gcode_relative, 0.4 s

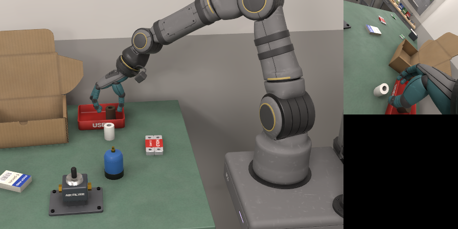R 460 -248 86, -2 -1 -100, 98 -19 -1, 40, tips 13 13 104, 20 66 105, 5 66 106. Base. Camera 461 1104 808, -11 -87 -48, -99 12 1

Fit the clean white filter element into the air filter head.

G91 G1 X0.5 Y3.4 Z-5.1 A0.0 B-0.4 C10.8 S40.6
